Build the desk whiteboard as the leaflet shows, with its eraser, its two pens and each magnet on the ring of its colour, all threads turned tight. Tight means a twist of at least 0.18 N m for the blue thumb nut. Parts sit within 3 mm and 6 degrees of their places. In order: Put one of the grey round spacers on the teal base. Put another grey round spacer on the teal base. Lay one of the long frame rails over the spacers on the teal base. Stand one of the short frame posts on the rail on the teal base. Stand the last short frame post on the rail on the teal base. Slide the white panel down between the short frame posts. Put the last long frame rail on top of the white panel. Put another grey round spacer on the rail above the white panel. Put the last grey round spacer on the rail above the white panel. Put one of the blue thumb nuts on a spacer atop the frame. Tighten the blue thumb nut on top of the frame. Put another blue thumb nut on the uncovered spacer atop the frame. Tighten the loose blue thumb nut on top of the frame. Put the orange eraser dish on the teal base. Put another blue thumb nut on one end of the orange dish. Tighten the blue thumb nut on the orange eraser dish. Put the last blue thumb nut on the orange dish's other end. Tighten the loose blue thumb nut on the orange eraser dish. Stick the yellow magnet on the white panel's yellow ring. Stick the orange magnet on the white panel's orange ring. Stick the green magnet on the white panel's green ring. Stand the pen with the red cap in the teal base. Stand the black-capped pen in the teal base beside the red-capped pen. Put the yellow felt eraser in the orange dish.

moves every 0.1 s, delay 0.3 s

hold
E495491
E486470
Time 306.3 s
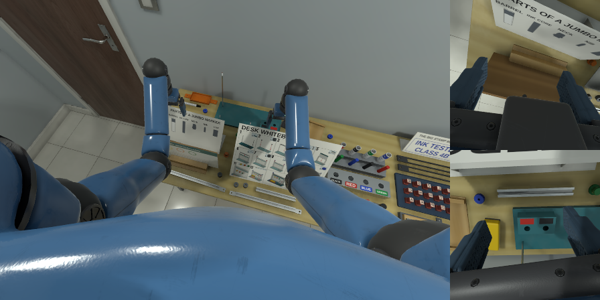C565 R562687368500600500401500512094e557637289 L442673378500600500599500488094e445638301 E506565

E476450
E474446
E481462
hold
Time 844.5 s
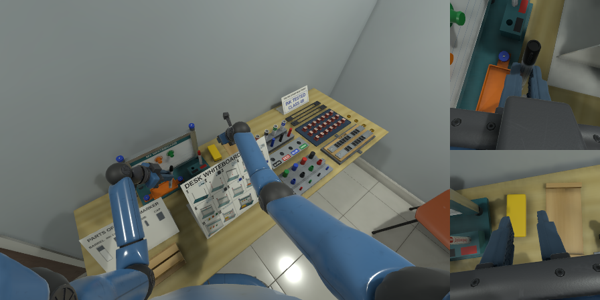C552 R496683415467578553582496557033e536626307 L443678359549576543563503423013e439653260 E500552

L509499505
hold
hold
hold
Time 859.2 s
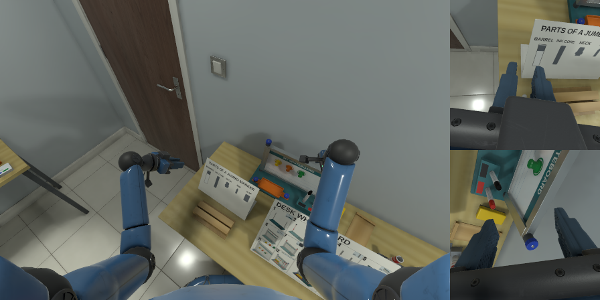C552 R597660349523593530496470595075e561650270 L450676373554570546570491430022e438650270 E500552

R533488500495487488500
R530493502493487489500
R529500501491487491500
R529506500489487493500
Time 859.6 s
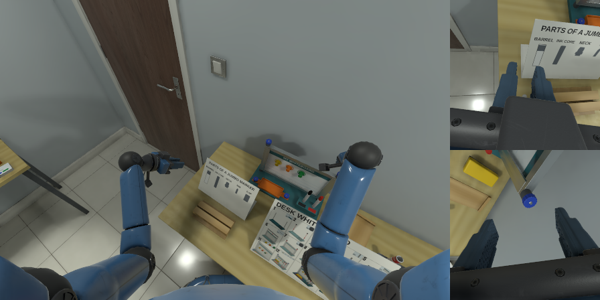C552 R614652345536588532476476594075e564650269 L450676373554570546571491430022e438650270 E500552

R529514496486488496500
R530521493485490499500
R532529488484493502500
R533535484484495505500
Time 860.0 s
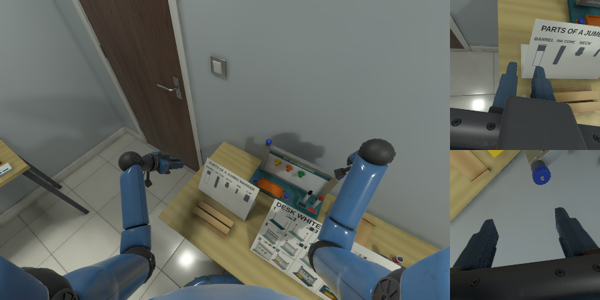C552 R627654345540588526455494589075e569648273 L450676373554570546571491430022e438650270 E500552

R531539481485496507500
R528541479487498508500
R523542479489499509500
R518545481492499509500
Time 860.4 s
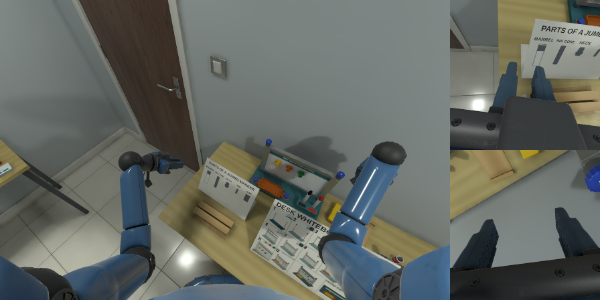C552 R641668339534594508446513583075e576645276 L450676373554570546571491430022e438650270 E500552

R510546487495497510500
R501546494497496510500
R491544502500494509500
R483542507503493509500
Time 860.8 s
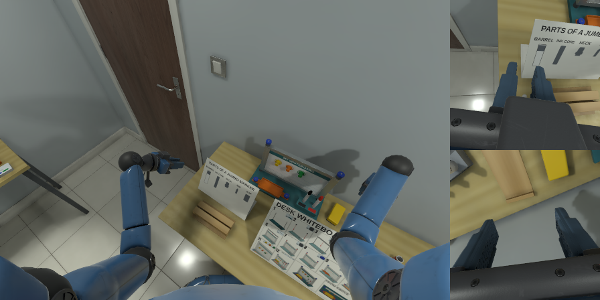C552 R650685332522597495442518579075e583642277 L450676373554570546571491430022e438650270 E500552

R479535511504493508500
R479527512503493506500
R481519510503494504500
R485513508503496503500
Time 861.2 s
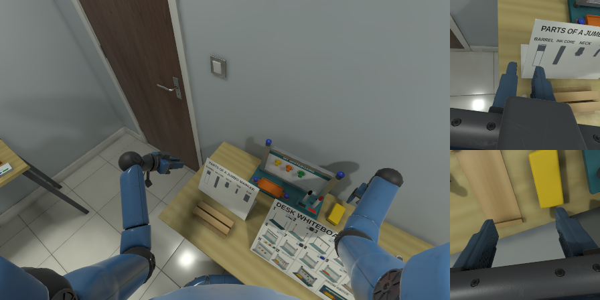C552 R646707332506600496432507573075e586641278 L450676373554570546571491430022e438650270 E500552

R491507504
hold
hold
hold
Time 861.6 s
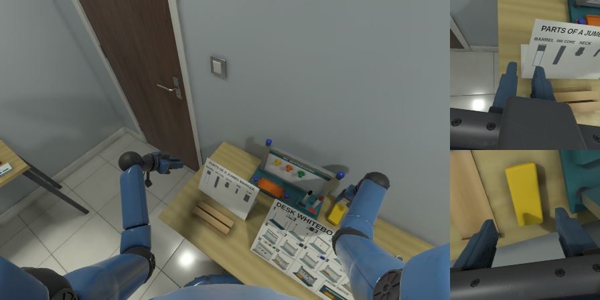C552 R638715336500600500426500568075e585641279 L450676373554570546571491430022e438650270 E500552

hold
R500500500
R499506499500500500493
R497516497
R496524496
R496529495500499500500
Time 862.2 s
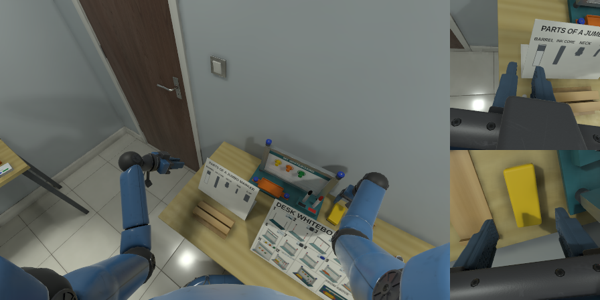C552 R638715336500600500426500568075e585641279 L450676373554570546571491430022e438650270 E500552

R497528496
R498524498
R499519499501500500500
R499514499
